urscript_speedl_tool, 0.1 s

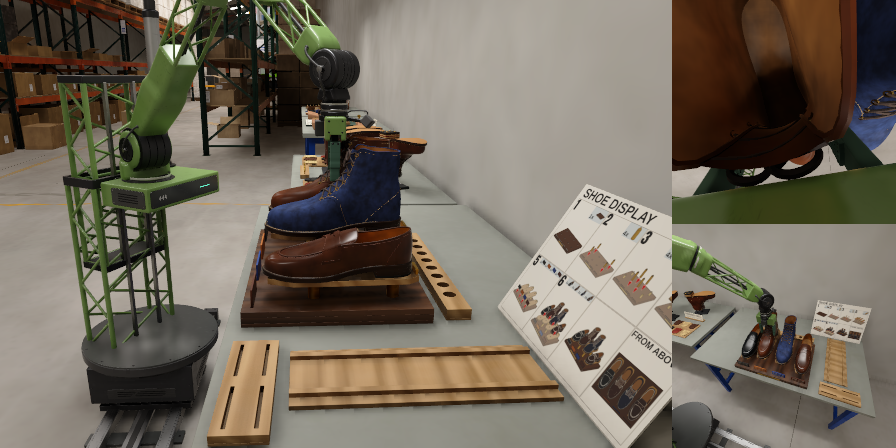R -3 235 1186, 0 100 -1, 7 -1 -100, 75. Base. Camera 467, 0 29 96, 100 -1 0

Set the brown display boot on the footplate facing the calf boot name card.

speedl(in_tool([0.003, -0.004, 0.019, 0.00, 0.00, 0.00]), a=5)
rq_move(93)
set_base([0.000, 0.000, 0.00])
